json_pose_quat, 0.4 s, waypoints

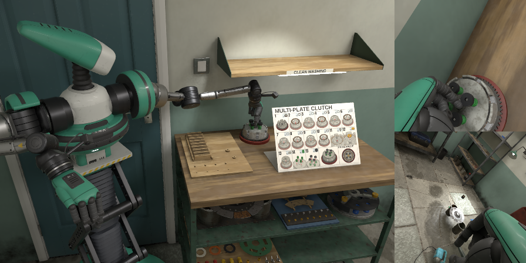R 485 -202 278, 13 2 -99, 97 21 13, 5, tips 15 32 125, 16 61 126, 7 43 74, -10 40 66, -21 39 59. L 166 843 115, 9 -19 -98, 44 -87 21, 25, tips 15 -19 124, 15 -74 125, 6 -44 74, -10 -40 66, -22 -39 60. Base. Camera 1076 -389 801, -67 59 -44, 66 75 0
{"right": {"position": [0.485, -0.202, 0.278], "rotation": [0.046, 0.626, 0.777, 0.050], "gripper": 0.005, "thumb": [0.015, 0.032, 0.125], "index": [0.016, 0.061, 0.126], "middle": [0.007, 0.043, 0.074], "ring": [-0.010, 0.040, 0.066], "little": [-0.021, 0.039, 0.059]}, "left": {"position": [0.166, 0.843, 0.115], "rotation": [0.102, 0.967, 0.231, 0.020], "gripper": 0.025, "thumb": [0.015, -0.019, 0.124], "index": [0.015, -0.074, 0.125], "middle": [0.006, -0.044, 0.074], "ring": [-0.010, -0.040, 0.066], "little": [-0.022, -0.039, 0.060]}, "base": [0.000, 0.000, 0.000]}

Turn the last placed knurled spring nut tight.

{"right": {"thumb": [0.015, 0.033, 0.125], "middle": [0.006, 0.043, 0.074]}, "left": {"position": [0.172, 0.860, 0.112], "rotation": [0.102, 0.967, 0.231, 0.021], "gripper": 0.026, "index": [0.015, -0.075, 0.126], "middle": [0.006, -0.044, 0.073]}}
